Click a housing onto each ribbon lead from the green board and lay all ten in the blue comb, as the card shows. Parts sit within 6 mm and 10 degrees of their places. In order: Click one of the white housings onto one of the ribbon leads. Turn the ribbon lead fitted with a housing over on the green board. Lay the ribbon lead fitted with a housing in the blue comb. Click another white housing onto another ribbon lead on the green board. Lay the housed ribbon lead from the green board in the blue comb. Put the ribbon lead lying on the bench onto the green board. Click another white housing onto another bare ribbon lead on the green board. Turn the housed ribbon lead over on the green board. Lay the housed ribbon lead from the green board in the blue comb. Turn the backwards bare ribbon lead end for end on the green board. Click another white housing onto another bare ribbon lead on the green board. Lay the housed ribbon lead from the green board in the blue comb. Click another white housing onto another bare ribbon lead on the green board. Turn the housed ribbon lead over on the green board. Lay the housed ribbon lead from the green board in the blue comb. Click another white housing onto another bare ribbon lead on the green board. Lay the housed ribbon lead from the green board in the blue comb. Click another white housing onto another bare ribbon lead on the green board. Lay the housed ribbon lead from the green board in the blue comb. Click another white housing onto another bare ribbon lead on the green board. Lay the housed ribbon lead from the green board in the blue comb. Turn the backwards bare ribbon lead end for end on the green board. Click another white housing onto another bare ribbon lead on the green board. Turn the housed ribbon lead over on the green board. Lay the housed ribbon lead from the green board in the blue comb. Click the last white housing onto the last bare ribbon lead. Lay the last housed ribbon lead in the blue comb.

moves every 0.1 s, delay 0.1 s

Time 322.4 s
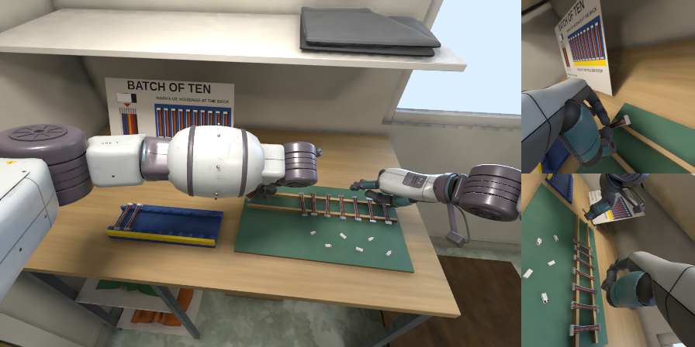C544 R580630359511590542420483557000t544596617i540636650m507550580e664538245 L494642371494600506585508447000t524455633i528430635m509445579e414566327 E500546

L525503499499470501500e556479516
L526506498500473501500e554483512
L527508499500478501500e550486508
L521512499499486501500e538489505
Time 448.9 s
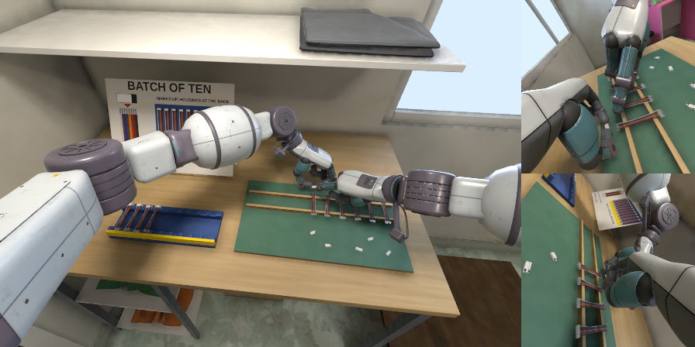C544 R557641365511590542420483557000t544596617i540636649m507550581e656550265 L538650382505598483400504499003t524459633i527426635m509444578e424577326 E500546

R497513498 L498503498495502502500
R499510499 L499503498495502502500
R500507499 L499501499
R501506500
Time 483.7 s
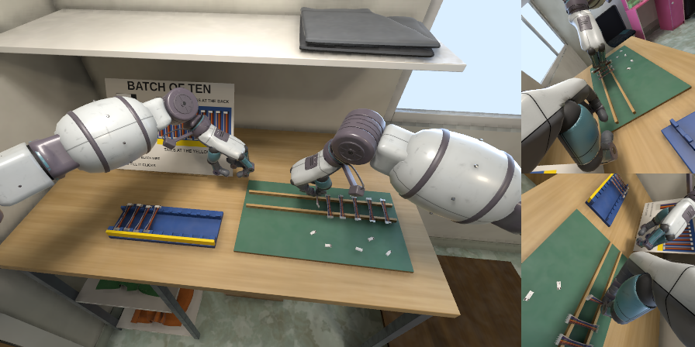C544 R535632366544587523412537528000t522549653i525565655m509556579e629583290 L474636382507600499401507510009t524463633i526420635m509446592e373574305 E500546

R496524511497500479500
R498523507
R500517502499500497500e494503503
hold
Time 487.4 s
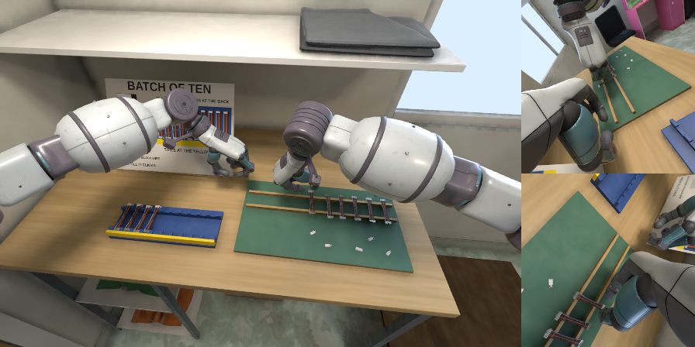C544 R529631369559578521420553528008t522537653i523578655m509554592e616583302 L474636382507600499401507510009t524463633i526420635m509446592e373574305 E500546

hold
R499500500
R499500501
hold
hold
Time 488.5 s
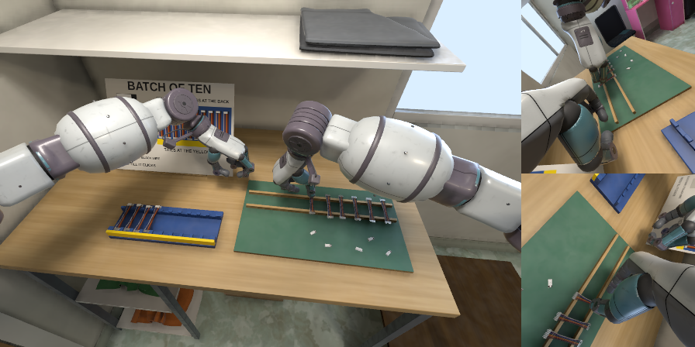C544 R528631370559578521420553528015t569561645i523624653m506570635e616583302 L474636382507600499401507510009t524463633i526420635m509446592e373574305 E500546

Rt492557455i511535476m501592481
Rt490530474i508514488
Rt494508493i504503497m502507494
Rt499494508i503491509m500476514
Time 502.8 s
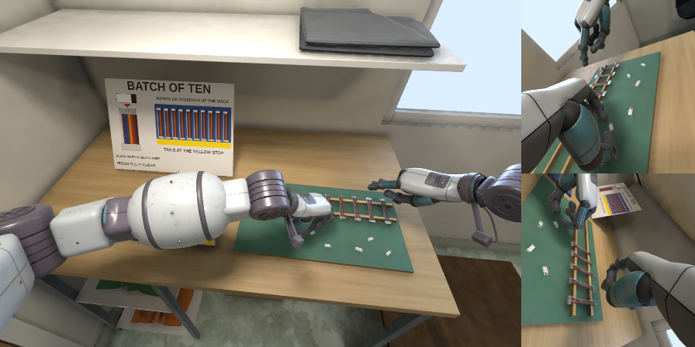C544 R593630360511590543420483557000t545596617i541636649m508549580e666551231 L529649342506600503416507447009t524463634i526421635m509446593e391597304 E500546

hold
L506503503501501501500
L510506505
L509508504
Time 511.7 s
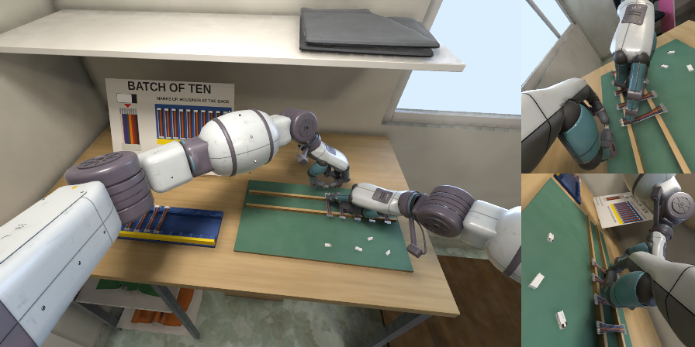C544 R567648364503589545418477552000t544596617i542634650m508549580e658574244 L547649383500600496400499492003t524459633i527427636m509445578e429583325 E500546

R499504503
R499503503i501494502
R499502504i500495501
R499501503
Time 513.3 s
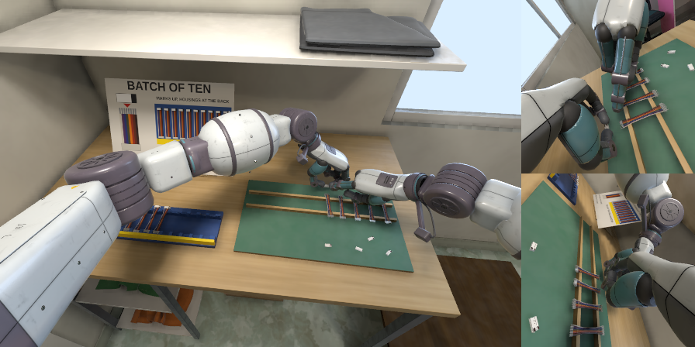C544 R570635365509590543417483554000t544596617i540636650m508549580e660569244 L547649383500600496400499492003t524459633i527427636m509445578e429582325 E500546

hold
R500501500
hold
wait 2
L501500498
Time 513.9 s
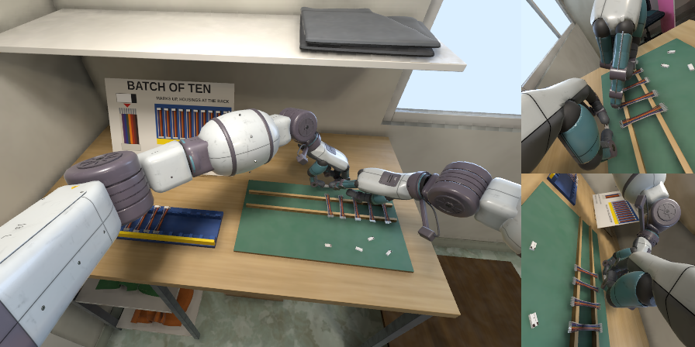C544 R570635365509590543417483554000t544596617i540636650m508549580e660568244 L547649383500600496400499492003t524459633i527427636m509445578e429582325 E500546

hold
L500500499
hold
hold
hold
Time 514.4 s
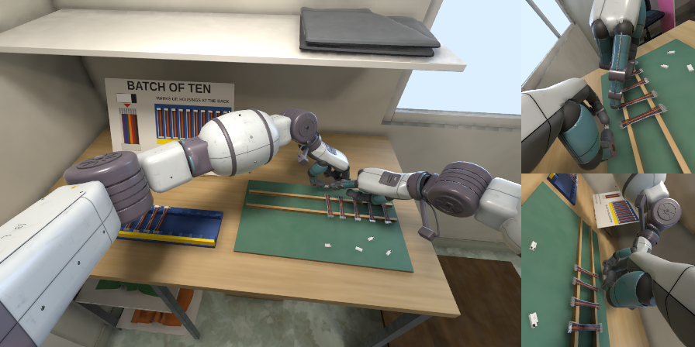C544 R570635365509590543417483554000t544596617i540636650m508549580e660568244 L547649382500600496400499492003t524459633i527427636m509445578e428582324 E500546

R500500501 L500500499498500499500
R500500502500499500500 L500501499496499497500
R500500503500498500500 L500502499495499496500
R500500503500498500500 L500502499496499496500
R500500503500498500500 L500501499496499496500
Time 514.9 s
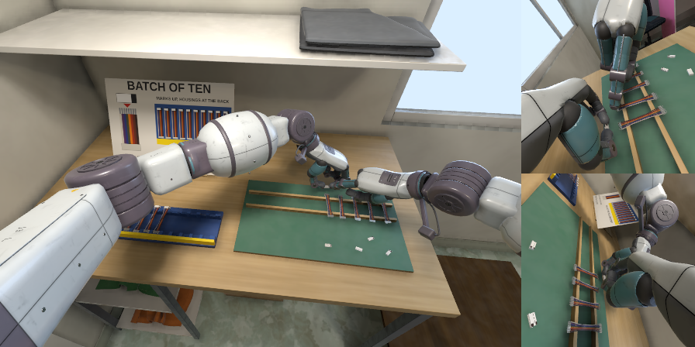C544 R570635366508590543416483552000t544596617i540636650m508549580e660568245 L548649382504600491400503491003t524459633i527427636m509445578e428585323 E500546

R501500503500498500500 L499501499496499497500
L499501499497500498500
hold
hold
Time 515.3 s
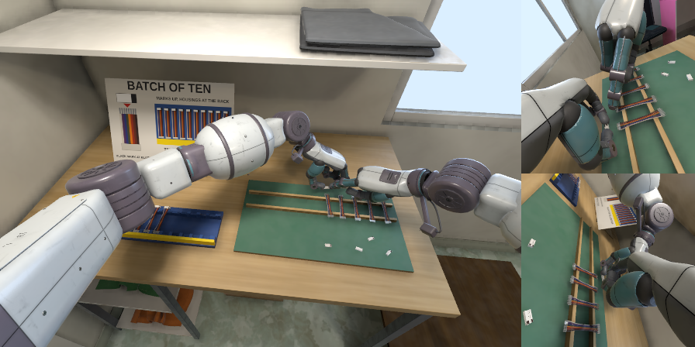C544 R570635367507590543415483550000t544596617i540636650m508549580e659568246 L548649381508599487401506490003t524459633i527427636m509445578e428587322 E500546

hold
R496511497 L500501499502499502500e498494502
R493522495 L500501498503499503500e496492503
R493526495 L499501498504499503500
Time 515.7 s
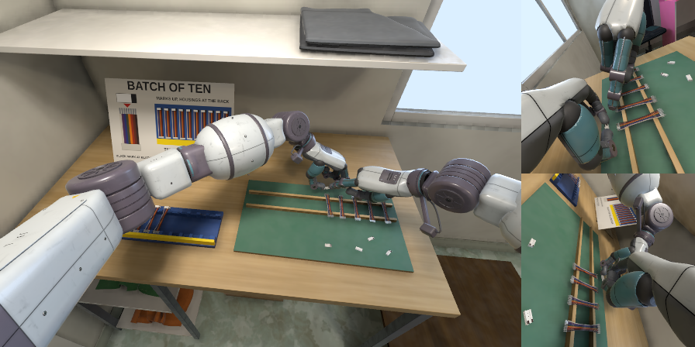C544 R569638366507590543415483550000t544596617i540636650m508549580e659570246 L548650381506599488401505490003t524459633i527427636m509445578e428585323 E500546

R497521497 L498503497504499503500
R498514499 L498501498505499504500
R499510500 L499501498505499503500
R500507500 L500500499503499502500
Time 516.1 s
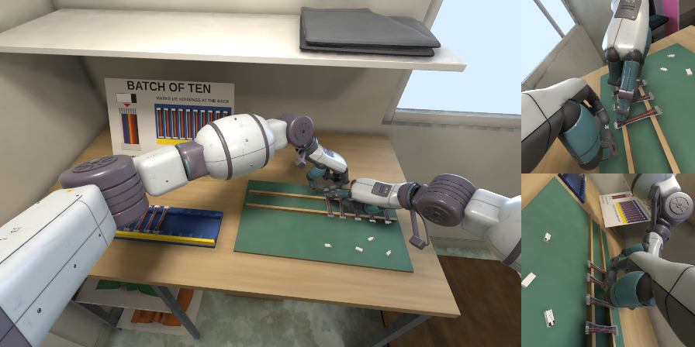C544 R568646365507590543415483550000t544596617i540636650m508549580e658574246 L547650380501600494401501489003t524459633i527427636m509445578e426583324 E500546

R500506500
R500504501 L500500500
R501503503
R501503504499500499500
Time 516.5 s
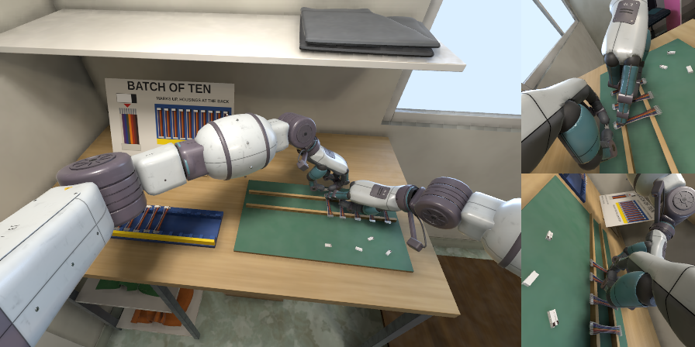C544 R568647365507590544415482550000t544596617i539637649m508549580e657574246 L547650380500600496401500488003t524459633i527427636m509445578e425583324 E500546

R501502504i501498501
R501499503
R501496501i501497501
R501495498i501497501
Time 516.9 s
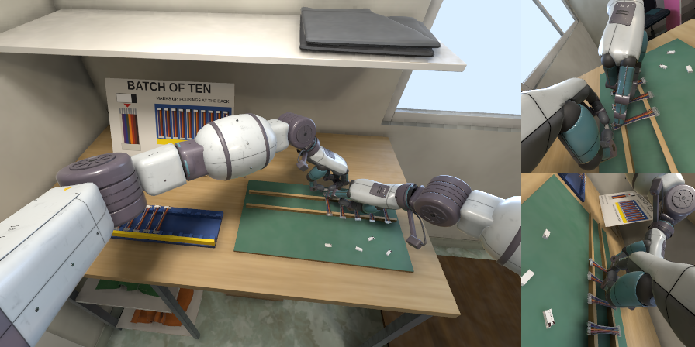C544 R568646366507590543415482550000t544596617i540637649m508549580e657574247 L547650380500600496401500488003t524459633i527427636m509445578e425583324 E500546

R500496494
R500500495i499500500
R500505497i499501500
R500507500
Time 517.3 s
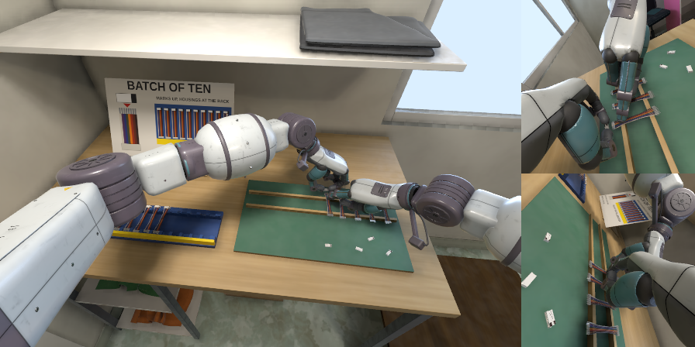C544 R568646365507590543415483550000t544596617i540635650m508549580e658574246 L547650380500600496401500488003t524459633i527427636m509445578e425583324 E500546

R500507500
R500507500
R501508499
R501510500i502498500
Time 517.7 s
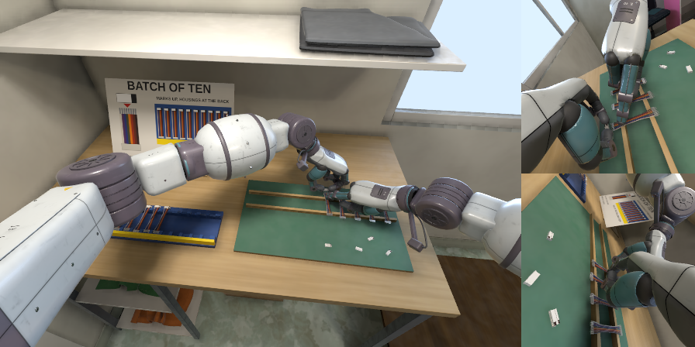C544 R568647365506590544415481550000t544596617i538638649m508549580e658574246 L547650380500600496401500488003t524459633i527427636m509445578e425583324 E500546

R501511500
R501512500i503495501
R501512500i504495502
R501513501i505495502
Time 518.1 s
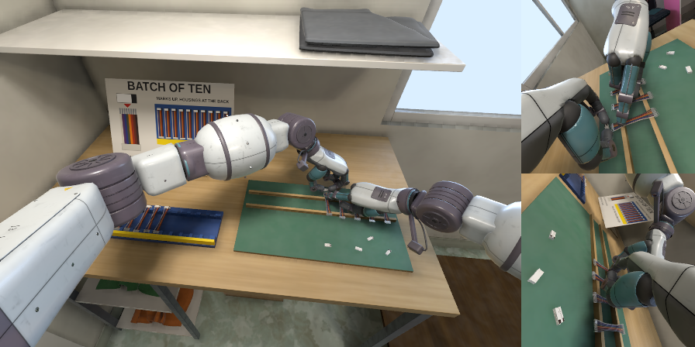C544 R568648365504589545416479550000t544596617i537641647m508549580e658574245 L547650380500600496401500488003t524459633i527427636m509445578e425583324 E500546

R500514501
R500513500i506493503
R500513500497500495500
Ri506489505
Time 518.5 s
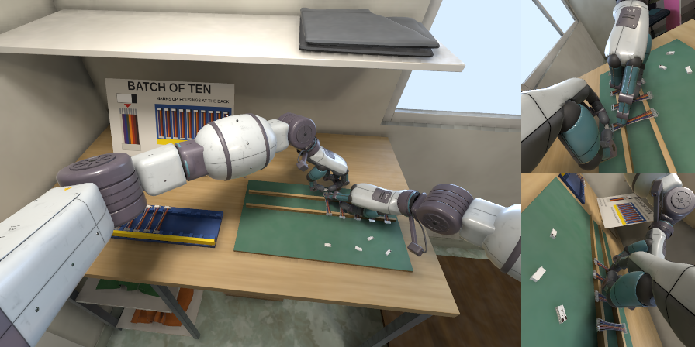C544 R568649365503589545416477550000t544596617i538642647m508549580e658575245 L547650380500600496401500488003t524459633i527427636m509445578e425583325 E500546

Ri507490504
Ri507489504
Ri507487505
Ri507487505 L500501503
Ri507486505
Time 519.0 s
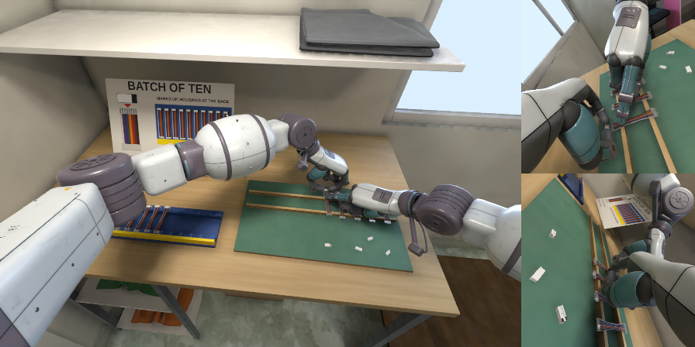C544 R568649365502589546417477550000t544596617i539641648m508549580e658574245 L547650380500600496401500488003t524459633i527427636m509445578e426583324 E500546

Ri507485505 L500501503
Ri507484505
Ri506484505
Ri506483505
Ri506483505 L499501500
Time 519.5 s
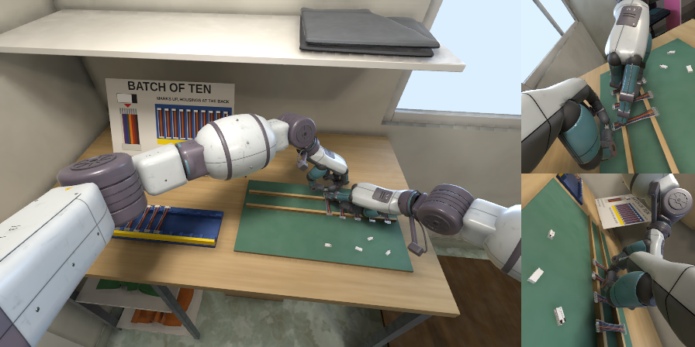C544 R568649365502589546417476550000t544596617i540639648m508549580e658575245 L547650381500600496401500488003t524459633i527427636m509445578e426583324 E500546

R500514500i506482505 L498502498
R500514500 L498502497
R500514500i506482505
R500515500 L500501500
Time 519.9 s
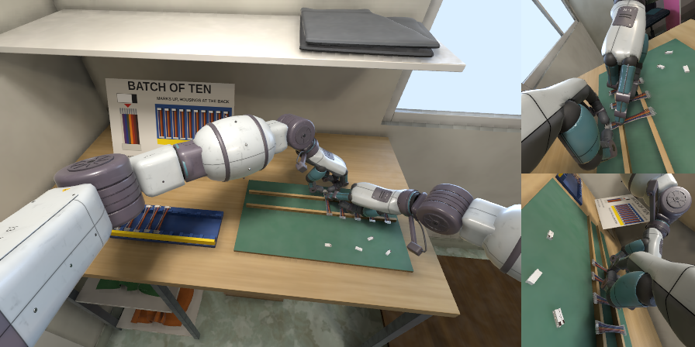C544 R568648366502589546417476550000t544596617i540637649m508549580e658575245 L546651380500600496401500488003t524459633i527427636m509445578e425583324 E500546

R500515500i505482505 L500502501499501500500
hold
L500502501
Ri505482505
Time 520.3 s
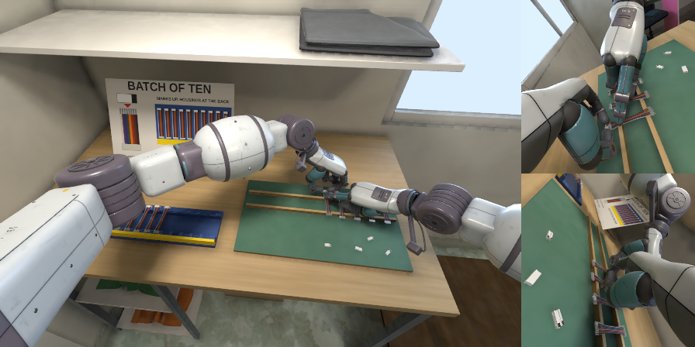C544 R567648366501589546417475550000t544596617i541637649m508549580e658575245 L546651379500600496401500489003t524459633i527427636m509445578e425583324 E500546

L500503501
hold
Ri504483505 L500503502
hold
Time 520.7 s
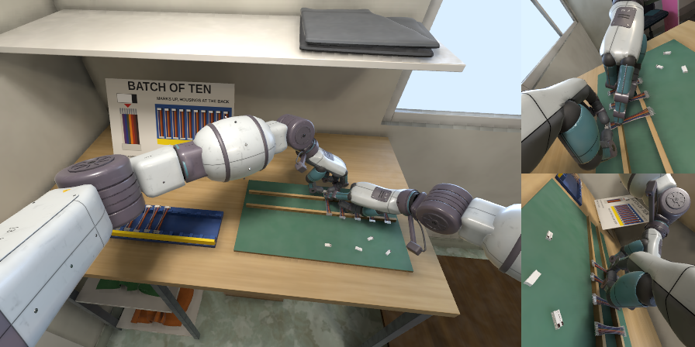C544 R567648366501589546417475550000t544596617i541636649m508549580e658575245 L546651379500600496401500489003t524459633i527427636m509445578e425584324 E500546

L500502501
L501501501
Ri504483505
L502502501
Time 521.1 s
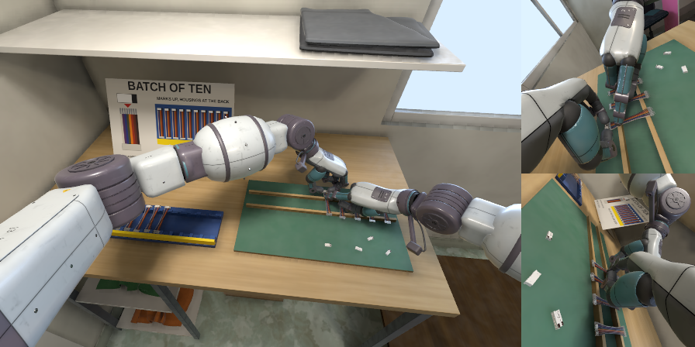C544 R567648366501589546417475550000t544596617i540636650m508549580e658575245 L546651379500600496401500489003t524459633i527427636m509445578e425584324 E500546

hold
Ri504483505 L502502502
L502501502
L502501501500501500500
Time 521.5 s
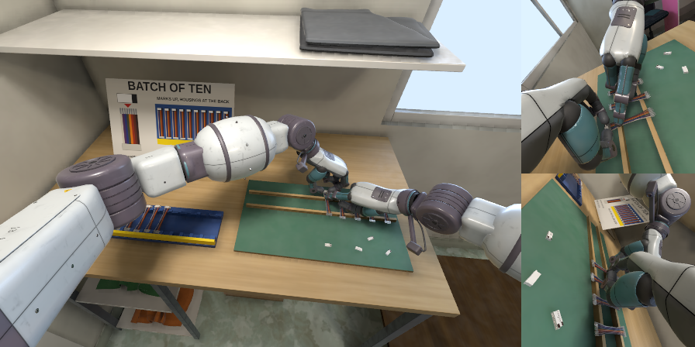C544 R567648366501589546417475550000t544596617i540636650m508549580e658575245 L547651379500600496401500489003t524459633i527427636m509445578e426584324 E500546

L501501501500504500500
L501502500500507500500
L500502500500508500500
Ri504484505 L500502500500506500500
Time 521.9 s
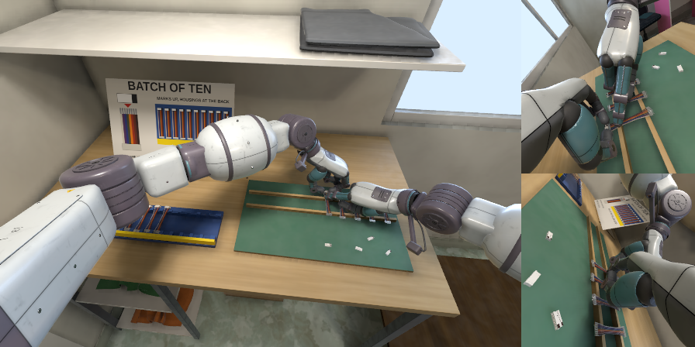C544 R567648366501589546417475550000t544596617i540636650m508549580e658575245 L547651379500600496400500497003t524459633i527427636m509445578e427584324 E500546

hold
hold
Ri504485504
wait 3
L500502502
hold
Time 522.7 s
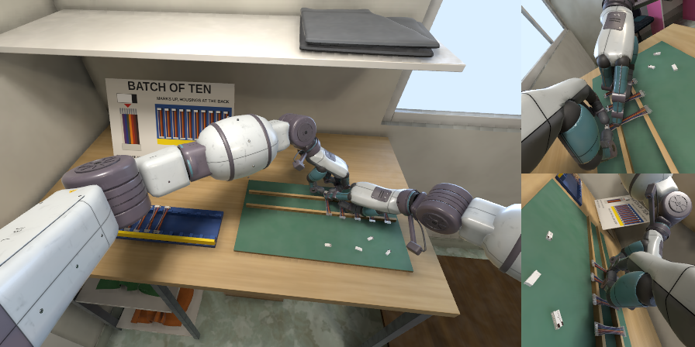C544 R567648366501589546417476550000t544596617i540636650m508549580e658575245 L547651379500600496400500499003t524459633i527427636m509445578e427584324 E500546

hold
Ri504485504 Lt501496499i501503499
Lt499500500i500501500
Lt500501500i500499500
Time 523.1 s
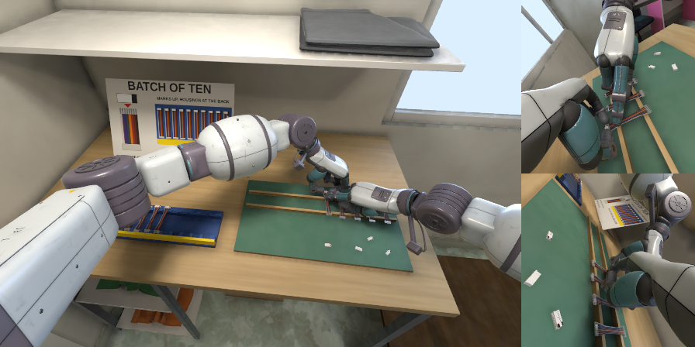C544 R567648366501589546417476550000t544596617i540636650m508549580e658575245 L547651379500600496400500499003t524459633i527427636m509445578e427584324 E500546

hold
Lt500502500i499498500
Lt500503500i499495500m500501504
Lt500503500i499495500m500500507
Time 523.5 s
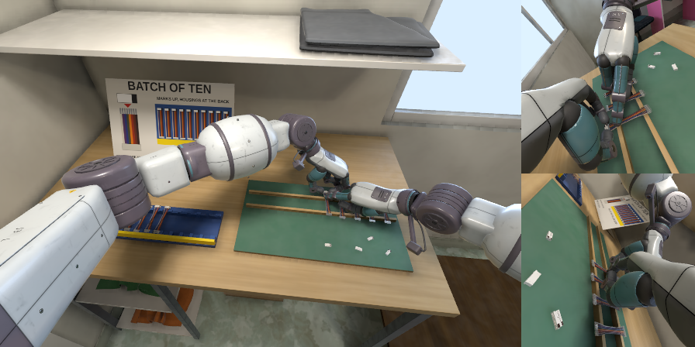C544 R567648366501589546417476550000t544596617i540636650m508549580e658575245 L547651379500600496400500499005t524461633i527425636m509445579e427584324 E500546

Ri503485504 Lm500500507
Lm500500508
Lm500500507
Lm500500506
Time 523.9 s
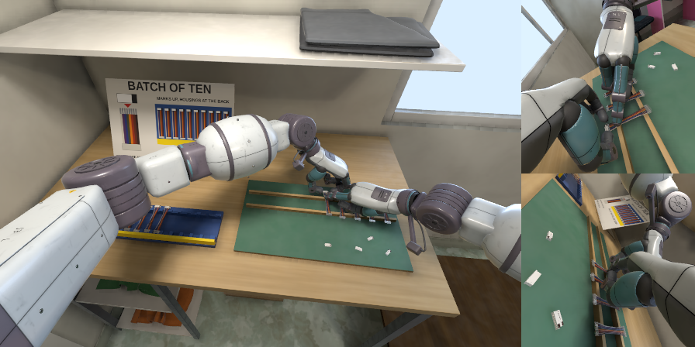C544 R567648366501589546417476550000t544596617i540636649m508549580e658575245 L547651379500600496400500499010t524463633i526421636m509445588e427584324 E500546

R501515500
Ri504485504 L500502504498497499500
L500503509496492498500
L500504513494488496500e498503498
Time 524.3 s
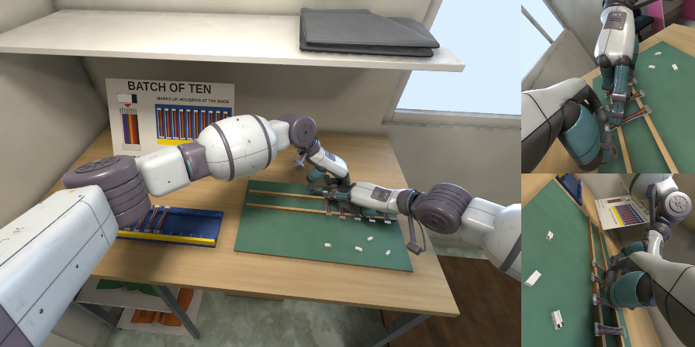C544 R567648366501589546417476550000t544596617i540636649m508549580e658575245 L547651379501600495400501496010t524463633i526421636m509445593e427585324 E500546

L500503514493487495500
L499503511494490496500
hold
hold
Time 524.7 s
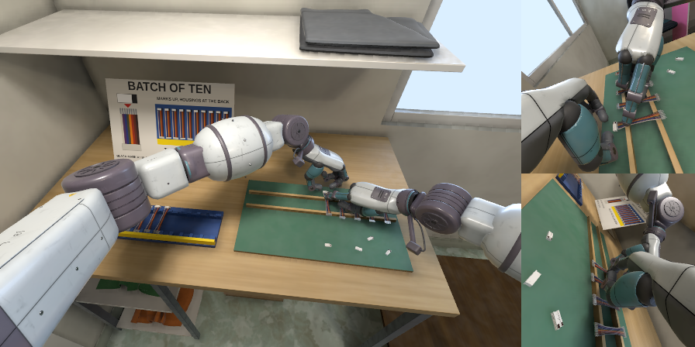C544 R567648366501589546417476550000t544596617i540636649m508549580e658575245 L547652383508599487402505481010t524463633i526421636m509445593e427586323 E500546

hold
hold
L500503502t500497500i500504500
R502516499 L500504502500500499500t501495500i501506500
R502517499 L501504502
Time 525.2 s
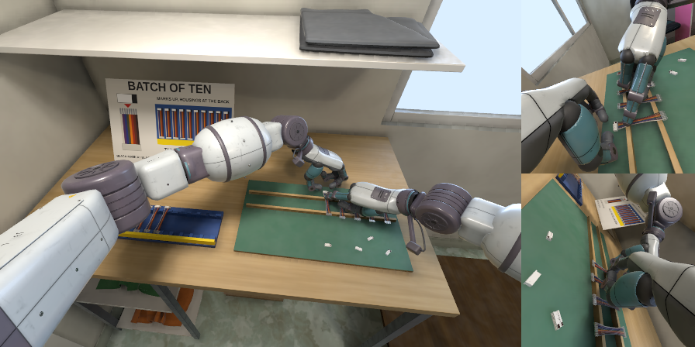C544 R567648366501589546417476550000t544596617i540636649m508549580e658575245 L547652383508599487402505481008t524462633i526423636m509445593e427587323 E500546

L501504502t500497500i501506500
R501517500i505485505 L501503502501499500500t500498500i501506500
R501518500 L500504501t500497500i501506500
L499504501500500500500t500496500i501506500
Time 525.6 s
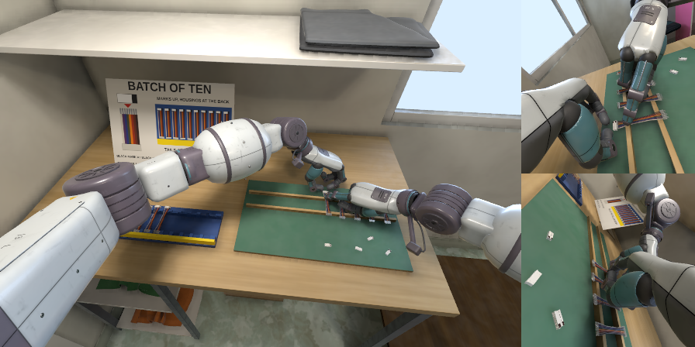C544 R567649366501589546417475549000t544596617i540636649m508549580e657575245 L547653383509599488402506480000t524458633i527431636m509445593e426587323 E500546

L499503501t500496500
R501518500 L500502501t500496500
Ri505484505 Lt500495500
Lt500495500
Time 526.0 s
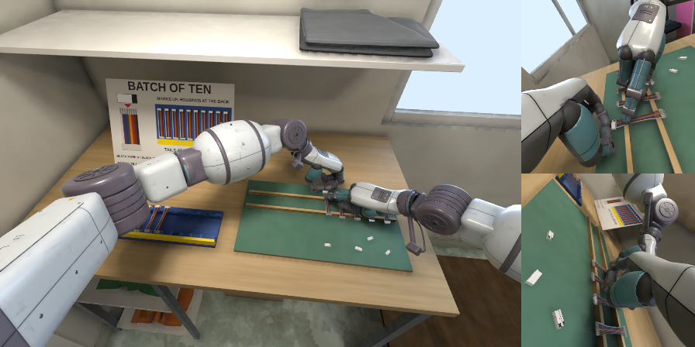C544 R567649366501589546417475549000t544596617i540636650m508549580e658575245 L547653383509599488402506480000t524453634i528435636m509445593e426588323 E500546

Lt500499499i500501499
Lt500499498i500502498m500501498
Ri505484504 Lt500499498i500503498m500501496
L500503501
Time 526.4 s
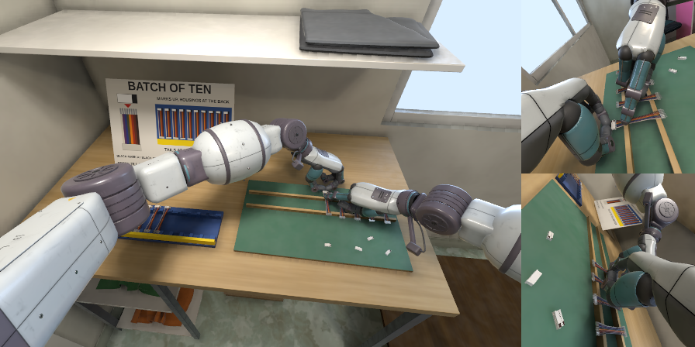C544 R567649366501589546417475549000t544596617i540636650m508549580e658575245 L547653383509599488402506480000t524452633i528435635m509446592e426588323 E500546

L499503500m500500496
R501518501 L499503498m500500497
L500503497
R502518502 L501503497t501497499
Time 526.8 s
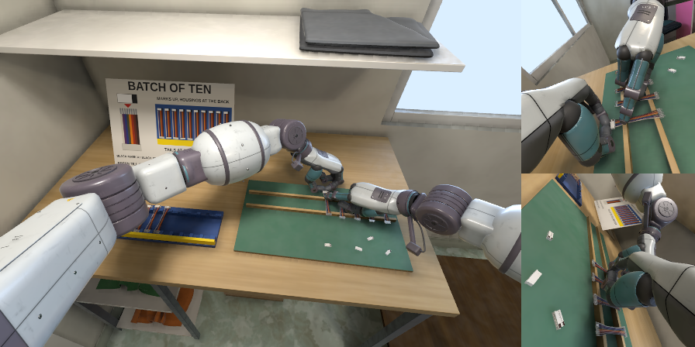C544 R567649366500589546417475549000t544596617i540636650m508549580e657575246 L546653382509599488402506480000t524452633i528436635m509446587e425588322 E500546

L501503498t502495498i501504498m500499497
Ri505485504 L501503498t502494498i501505497m500500496
Lt502494497i501506496m500500496
Lm500500496
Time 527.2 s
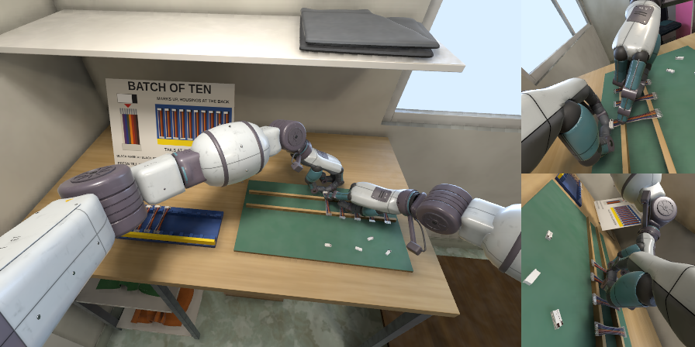C544 R567649366500589546417474549000t544596617i541636649m508549580e658575246 L546654381509599488402506480000t523451633i528435635m509446583e425588322 E500546

Ri504486505
L502503498m500499498
R501518502 L502503497i501506497m500499498
L502503496
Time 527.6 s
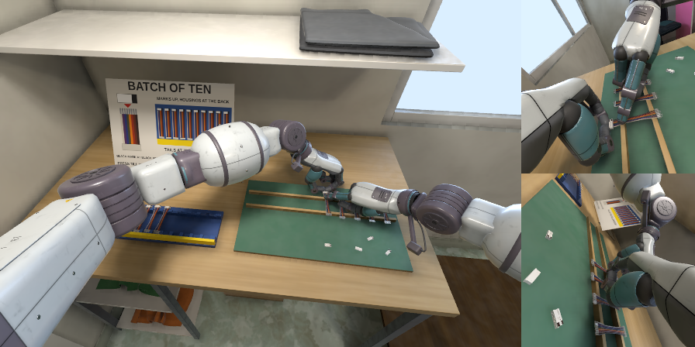C544 R567649366500589546417474549000t544596617i541636650m508549580e658575246 L546654381509599488402506480000t523450632i528436635m509445580e425588322 E500546

Ri503486504
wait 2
R502519502 L503504496
R502519503 L503504495
Ri503487503
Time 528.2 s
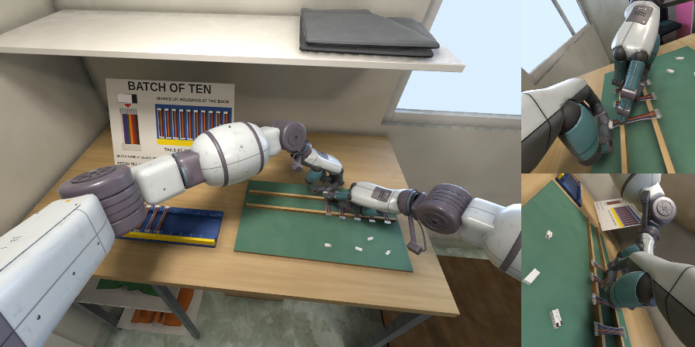C544 R567649367499588547416474548000t544596617i541635650m508549580e658575246 L547654381509599488402506480000t522450632i528436635m509444579e425588322 E500546

Ri502487503 L502504496
Ri502488503
Ri502487504
R501518502i501486505 L502503497
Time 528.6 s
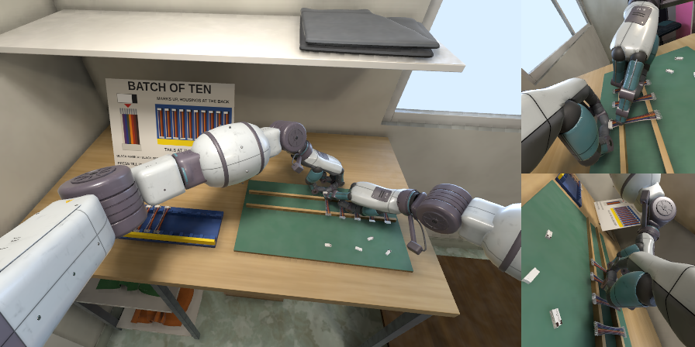C544 R567649367499589546416474548000t544596617i541636649m508549580e658575246 L547654381509599488402506480000t522450632i528436635m509444579e425588322 E500546

R501518500 L502502501t502499499i500501498m500500503
R501518497 L502501505t502507501i499492500m500500507
Ri502487504 L501499507t502512501i498486500m500503511
L501497508499501500500t501511501i498487501m499502510
Ri504485505 L501498506492509500500t501509501m499500507
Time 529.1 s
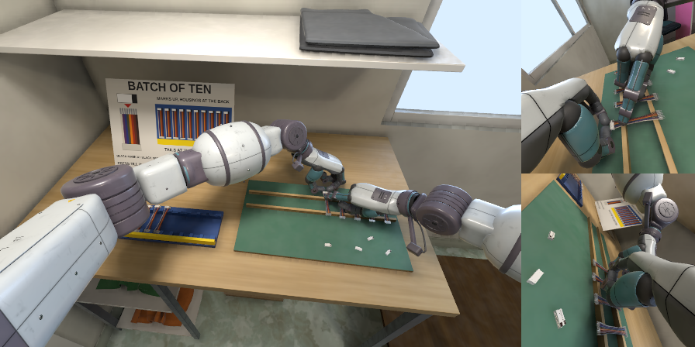C544 R567649366500589546416475549000t544596617i538637649m508549580e658575245 L547653382509599488402506480002t524458633i527425635m509447588e426588323 E500546

L502502503485518500500t500503500
Ri505485505 L503503499483520500500t500501500
Ri505485505 L503503495488513500500t500499500
Ri505484505 L501501493
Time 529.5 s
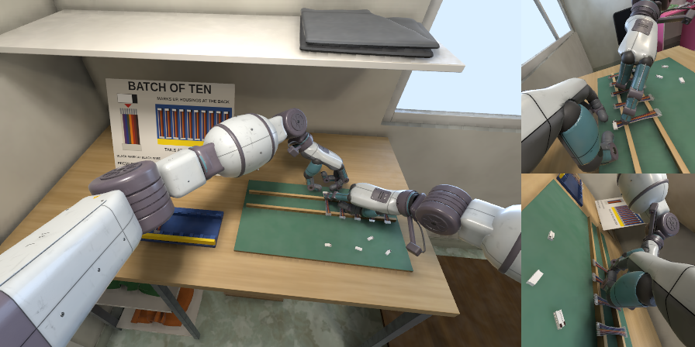C544 R567649366501589546416475549000t544596617i539637649m508549580e657575245 L547653381505595469400505501010t524463633i526421635m508446592e442587324 E500546

L498502494
Ri505483505 L499501496
Ri505483505 L500503499
hold
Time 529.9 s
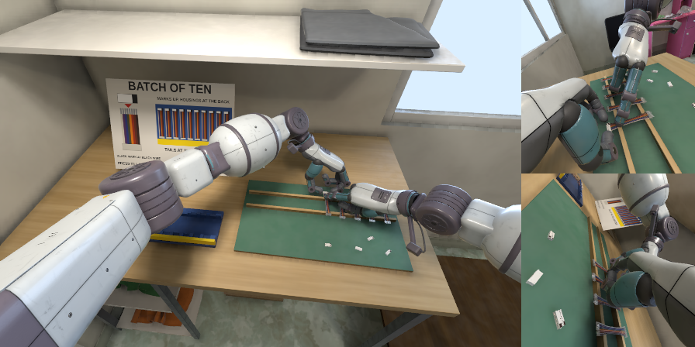C544 R567649366501589546417475549000t544596617i539636650m508549580e658575246 L547652379504594467400505502009t524463633i526420635m508446592e441588324 E500546

R502518500i506484505
hold
Lt500501500i500503500
L500502502i501505500
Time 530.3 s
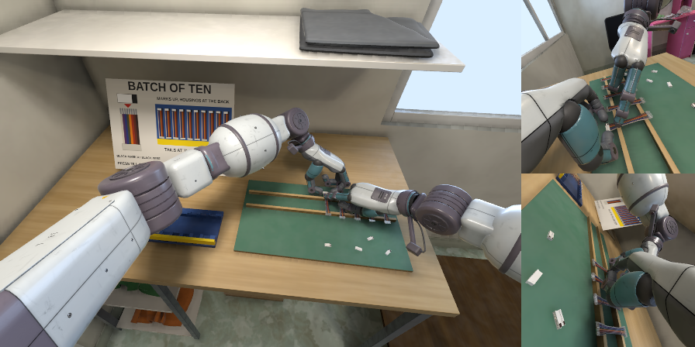C544 R567649366501589546417475549000t544596617i540637650m508549580e658575245 L547652378504594467400505502009t524463633i526421636m508446592e441588324 E500546

Ri506483504 Li501505500
L499502502i501505500
Li500505500e498497502
Li500505500
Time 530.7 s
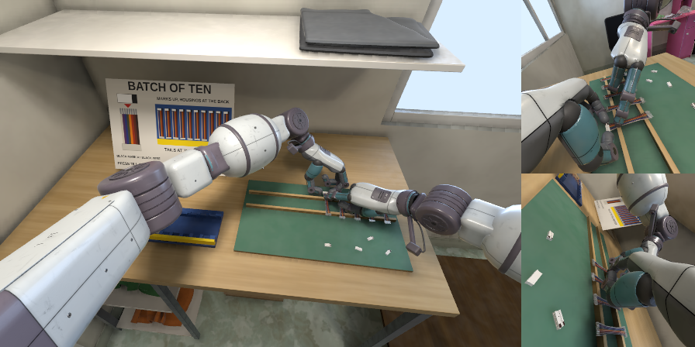C544 R567649366501589546417475549000t544596617i540637649m508549580e658575245 L547652378504594467400505502007t524464633i527427636m508446592e441587324 E500546

Lt500498500i500501499
Ri505482505 Lt500496499i501503498m500500497
Lt500494498i501504497m500500496
L500502503
Lt501495499i501506498m501500496
